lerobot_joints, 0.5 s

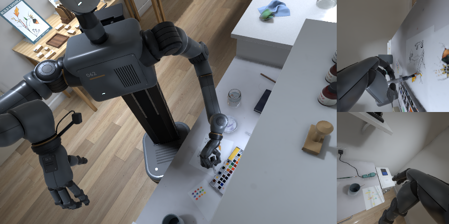R joints 76 69 -42 116 -107 94 -121, 494 -107 1258, 0 0 -100, 100 0 0, 96, tips 17 -13 122, 29 106 123, 6 107 125, -18 107 121. L joints -32 29 -11 93 -56 25 12, 402 279 791, 74 13 -66, -30 94 -15, 1, tips 17 -33 108, 25 -57 109, 6 -44 69, -13 -41 62. Torso joints 755. Base. Camera 710 230 1796, -56 -9 -82, 17 96 -22
{"right_j1.pos": 75.6, "right_j2.pos": 69.5, "right_j3.pos": -41.7, "right_j4.pos": 115.9, "right_j5.pos": -106.6, "right_j6.pos": 94.0, "right_j7.pos": -120.8, "right_grip.pos": 100, "right_thumb_x.pos": 16.8, "right_thumb_y.pos": -12.7, "right_thumb_z.pos": 121.9, "right_index_x.pos": 29.1, "right_index_y.pos": 106.0, "right_index_z.pos": 123.5, "right_middle_x.pos": 5.6, "right_middle_y.pos": 107.0, "right_middle_z.pos": 124.6, "right_ring_x.pos": -18.0, "right_ring_y.pos": 106.8, "right_ring_z.pos": 121.1, "left_j1.pos": -32.3, "left_j2.pos": 29.3, "left_j3.pos": -11.1, "left_j4.pos": 93.4, "left_j5.pos": -56.5, "left_j6.pos": 25.2, "left_j7.pos": 12.3, "left_grip.pos": 1, "left_thumb_x.pos": 17.2, "left_thumb_y.pos": -33.4, "left_thumb_z.pos": 107.7, "left_index_x.pos": 24.9, "left_index_y.pos": -57.4, "left_index_z.pos": 108.9, "left_middle_x.pos": 5.6, "left_middle_y.pos": -43.7, "left_middle_z.pos": 69.4, "left_ring_x.pos": -13.3, "left_ring_y.pos": -41.2, "left_ring_z.pos": 61.6, "t1.pos": 755.5, "forward.pos": 0.0, "left.pos": 0.0, "turn_left.pos": 0.0}

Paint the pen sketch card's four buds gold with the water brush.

{"right_j1.pos": 75.5, "right_j2.pos": 69.6, "right_j3.pos": -41.6, "right_j4.pos": 116.0, "right_j5.pos": -106.5, "right_j6.pos": 93.9, "right_j7.pos": -120.8, "right_grip.pos": 100, "right_thumb_x.pos": 16.8, "right_thumb_y.pos": -12.7, "right_thumb_z.pos": 121.9, "right_index_x.pos": 29.1, "right_index_y.pos": 105.9, "right_index_z.pos": 123.5, "right_middle_x.pos": 5.6, "right_middle_y.pos": 107.0, "right_middle_z.pos": 124.6, "right_ring_x.pos": -18.0, "right_ring_y.pos": 106.8, "right_ring_z.pos": 121.1, "left_j1.pos": -32.2, "left_j2.pos": 30.6, "left_j3.pos": -10.0, "left_j4.pos": 93.0, "left_j5.pos": -55.5, "left_j6.pos": 26.4, "left_j7.pos": 12.7, "left_grip.pos": 0, "left_thumb_x.pos": 17.9, "left_thumb_y.pos": -35.7, "left_thumb_z.pos": 106.8, "left_index_x.pos": 25.0, "left_index_y.pos": -55.4, "left_index_z.pos": 108.0, "left_middle_x.pos": 5.6, "left_middle_y.pos": -43.7, "left_middle_z.pos": 70.1, "left_ring_x.pos": -13.2, "left_ring_y.pos": -41.3, "left_ring_z.pos": 61.9, "t1.pos": 755.5, "forward.pos": -0.1, "left.pos": 0.1, "turn_left.pos": 0.0}
